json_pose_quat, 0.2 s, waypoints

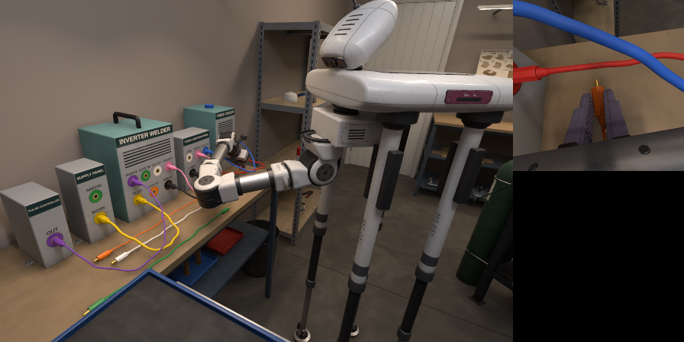R 421 -478 46, -36 -53 -77, -83 56 0, 14. Base. Camera 610 783 558, -19 -90 -39, -98 19 3
{"arm": {"position": [0.421, -0.478, 0.046], "rotation": [0.303, 0.442, -0.829, 0.159], "gripper": 0.014}, "base": [0.000, 0.000, 0.000]}

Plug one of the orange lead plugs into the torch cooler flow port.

{"arm": {"position": [0.438, -0.454, 0.080], "rotation": [0.303, 0.441, -0.830, 0.157], "gripper": 0.000}}
